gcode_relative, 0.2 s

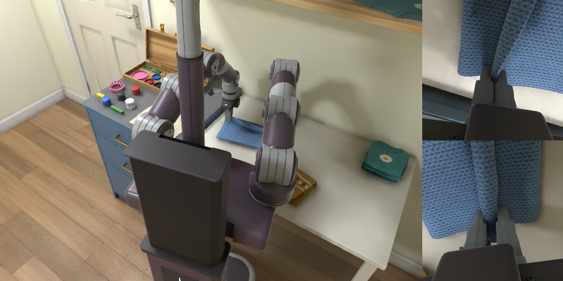R 548 -105 804, 0 0 -100, 100 -4 0, 14. L 577 103 805, 0 0 -100, -100 4 0, 5. Base. Camera -556 -230 1751, 69 26 -68, 35 -94 0

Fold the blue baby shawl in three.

T1 G91 G1 X5.6 Y-0.6 Z-3.8 A-0.4 B0.0 C0.0 S28.8
T2 G91 G1 X4.8 Y-0.3 Z-3.1 A0.0 B0.0 C0.0 S15.5
